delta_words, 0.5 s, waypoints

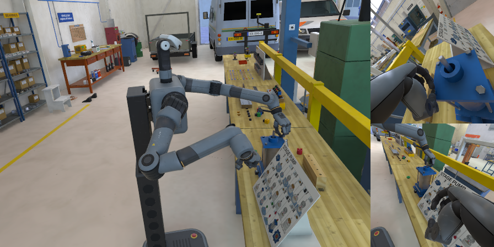R 212 650 1043, -22 91 35, 84 -1 55, 11, tips 17 28 107, 26 65 108, 6 44 75, -13 40 67. L 507 709 1432, 3 100 -5, -40 6 91, 2, tips 17 -32 107, 25 -57 108, 6 -44 72, -13 -40 64. Base. Camera 933, -3 38 92, 100 7 0

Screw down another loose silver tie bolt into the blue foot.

R right 1 tipaway 0 open 1t501500500i500500500m500500500r500500500 L left 1 away 2 ccw 13 open 7t499503501i500493500m500500501r500500501 B500500500
